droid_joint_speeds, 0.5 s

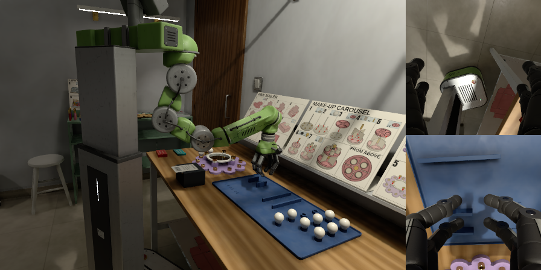R joints 44 -22 70 66 117 152 -79, 357 -461 107, 1 0 -100, -88 47 0, 28, tips 18 -22 146, 18 22 147, -18 22 146, -18 -22 146. L joints 63 -17 82 50 115 154 -146, 269 563 151, 0 0 -100, 95 -31 0, 126, tips 18 74 147, 18 -74 147, -18 -74 147, -18 74 147. Torso joints 698. Base. Camera -663 -861 539, 78 57 -25, 60 -80 4

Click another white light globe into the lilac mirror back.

[0.58, 0.28, -0.05, -0.30, 0.13, -0.17, -0.46, 0.78, 0.000, 0.000, 0.000, 0.000, 0.000, 0.000, 0.000, 0.000, 0.000, 0.000, 0.000, 0.000, 0.00, 0.00, 0.00, 0.00, 0.00, 0.00, 0.00, 0.00, 0.000, 0.000, 0.000, 0.000, 0.000, 0.000, 0.000, 0.000, 0.000, 0.000, 0.000, 0.000, 0.000, 0.000, 0.000, 0.000]
